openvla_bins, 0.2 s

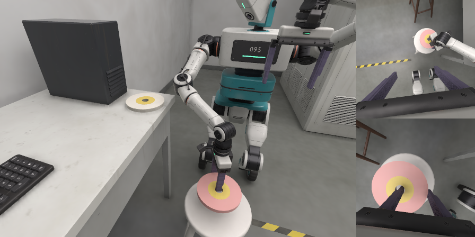R 165 267 783, -1 85 53, -5 -53 85, 77. L 367 -123 607, -1 85 52, -96 -16 24, 128. Camera 1191, 1 -85 -52

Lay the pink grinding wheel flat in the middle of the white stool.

132 147 139 128 128 128 134 128 128 128 128 128 128 255
